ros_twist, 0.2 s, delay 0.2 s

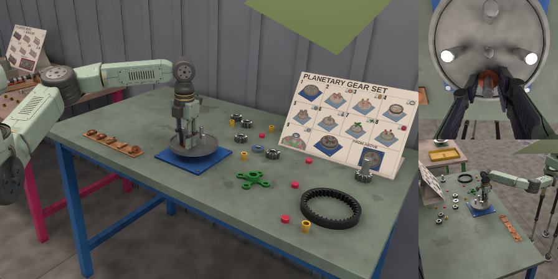R 783 -156 75, 0 0 -100, -14 -99 0, 31. Base. Camera -124 -720 600, 80 42 -44, 47 -88 1

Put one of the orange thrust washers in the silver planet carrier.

twist: {linear: {x: 0.001, y: 0.000, z: -0.002}, angular: {x: 0.00, y: 0.00, z: 0.00}}
gripper: {position: 0.022}
cmd_vel: {linear: {x: 0.000, y: 0.000}, angular: {z: 0.00}}
